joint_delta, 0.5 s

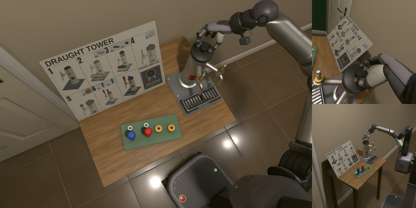R joints 125 48 75 73 -58 -68 11, 575 -162 1069, -11 32 -94, 94 34 0, 29, tips 12 18 104, 21 60 106, 5 60 105, -8 35 49. Torso joints 649. Base. Camera 371 255 1668, 21 -24 -95, -60 -80 7

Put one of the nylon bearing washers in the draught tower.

R513481502468510478495505t500497500i499502500m500503500r500499506
